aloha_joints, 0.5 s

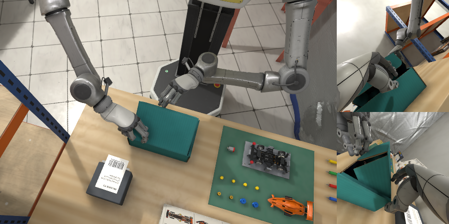R joints 80 56 -116 89 26 22 42, 684 -141 944, 22 26 -94, 15 94 30, 69, tips 12 8 134, 25 94 135, 7 94 135, -11 43 72. L joints 35 30 -83 108 -54 -60 98, 530 -71 936, 67 -35 -65, -58 30 -76, 13, tips 16 -36 135, 26 -65 135, 7 -66 135, -11 -44 71. Torso joints 790. Base. Camera 940 4 1747, -42 -6 -90, -27 96 7
[0.606, 0.516, -1.449, 1.878, -0.945, -1.044, 1.714, 0.13, 0.016, -0.036, 0.135, 0.026, -0.065, 0.135, 0.007, -0.066, 0.135, -0.011, -0.044, 0.071, 1.403, 0.978, -2.023, 1.559, 0.452, 0.378, 0.726, 0.67, 0.012, 0.008, 0.134, 0.025, 0.094, 0.135, 0.007, 0.094, 0.135, -0.011, 0.043, 0.072, 0.790, 0.000, 0.000, 0.000]

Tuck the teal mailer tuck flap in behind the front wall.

[0.615, 0.513, -1.432, 1.830, -0.945, -1.005, 1.746, 0.15, 0.016, -0.035, 0.135, 0.026, -0.065, 0.135, 0.007, -0.069, 0.137, -0.011, -0.044, 0.072, 1.406, 0.977, -2.030, 1.560, 0.448, 0.379, 0.727, 0.65, 0.012, 0.008, 0.133, 0.027, 0.091, 0.136, 0.007, 0.094, 0.135, -0.011, 0.043, 0.072, 0.790, 0.000, 0.000, 0.000]
